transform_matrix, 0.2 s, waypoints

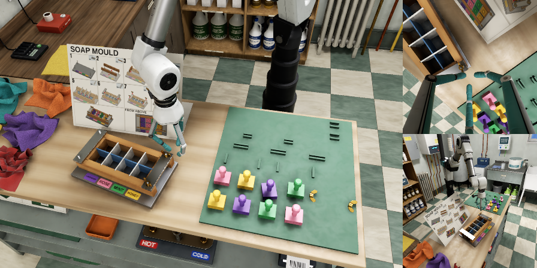R 86 -716 109, 0 -1 -100, 63 78 0, 26, tips 0 -17 199, 16 9 200, -20 10 200. Base. Camera 622 -1063 914, -49 42 -76, 70 71 -6
matrix: -0.777 0.630 0.000 0.086 0.630 0.777 -0.005 -0.716 -0.004 -0.004 -1.000 0.109; gripper: 0.026; thumb: 0.000 -0.017 0.199; index: 0.016 0.009 0.200; middle: -0.020 0.010 0.200
base: 0.000 0.000 0.000

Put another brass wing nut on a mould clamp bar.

matrix: -0.936 0.351 0.002 0.148 0.351 0.936 -0.004 -0.684 -0.003 -0.003 -1.000 0.117; gripper: 0.025; thumb: 0.000 -0.018 0.200; index: 0.016 0.010 0.200; middle: -0.017 0.009 0.199
